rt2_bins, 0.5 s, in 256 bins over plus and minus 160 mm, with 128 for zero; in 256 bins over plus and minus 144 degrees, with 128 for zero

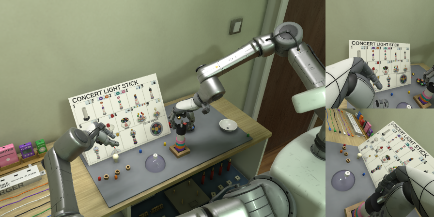R 606 0 154, 0 0 -100, 82 57 0, 40, tips 14 22 134, 25 79 135, 7 78 136, -11 43 71. L 609 322 246, -11 -69 -71, -99 16 0, 13, tips 15 -30 134, 16 -71 135, 7 -47 80, -11 -43 71. Base. Camera -137 686 986, 64 -50 -59, -60 -80 3

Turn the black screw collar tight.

0 128 128 127 128 128 92 202 128 136 127 128 125 127 127 123 127 128 128 126 128 128 128 128 128 128 224 128 128 128 128 128 128 128 128 128 128 128 128 128 128 128
